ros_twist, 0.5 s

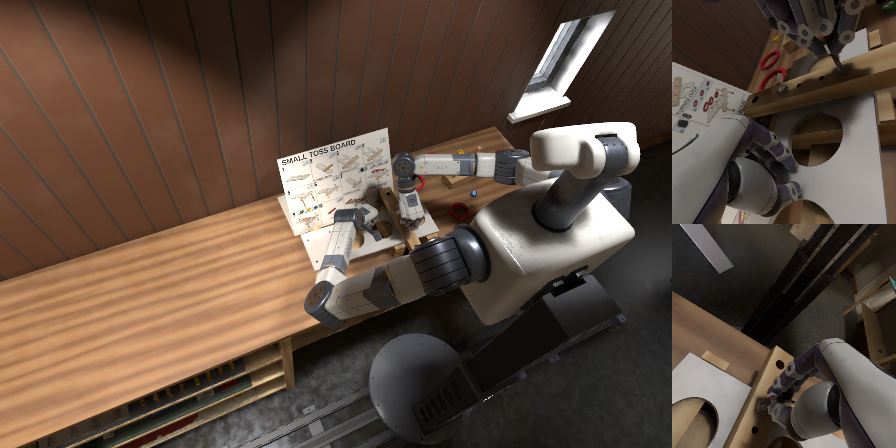R 410 -15 138, 0 -3 -100, -100 7 0, 1, tips 15 36 124, 25 51 126, 7 55 125, -10 43 56, -22 42 51. L 480 112 81, 6 -9 -99, -50 86 -11, 13, tips 15 -33 125, 21 -61 126, 4 -61 125, -13 -62 122, -27 -64 109. Base. Camera -200 616 1362, 48 -27 -84, -40 -91 6

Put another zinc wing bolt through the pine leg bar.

right_twist: {linear: {x: 0.000, y: 0.000, z: -0.014}, angular: {x: 0.00, y: 0.00, z: 0.00}}
right_gripper: {position: 0.000}
right_thumb: {thumb_x: 0.000, thumb_y: 0.000, thumb_z: 0.000}
right_index: {index_x: 0.000, index_y: 0.000, index_z: 0.000}
right_middle: {middle_x: 0.000, middle_y: 0.000, middle_z: 0.000}
right_ring: {ring_x: 0.000, ring_y: 0.000, ring_z: 0.000}
right_little: {little_x: 0.000, little_y: 0.000, little_z: 0.000}
left_twist: {linear: {x: 0.000, y: 0.000, z: 0.000}, angular: {x: 0.00, y: 0.00, z: 0.00}}
left_gripper: {position: 0.018}
left_thumb: {thumb_x: 0.000, thumb_y: 0.000, thumb_z: 0.000}
left_index: {index_x: 0.000, index_y: 0.000, index_z: 0.000}
left_middle: {middle_x: 0.000, middle_y: 0.000, middle_z: 0.000}
left_ring: {ring_x: 0.000, ring_y: 0.000, ring_z: 0.000}
left_little: {little_x: 0.000, little_y: 0.000, little_z: 0.000}
cmd_vel: {linear: {x: 0.000, y: 0.000}, angular: {z: 0.000}}
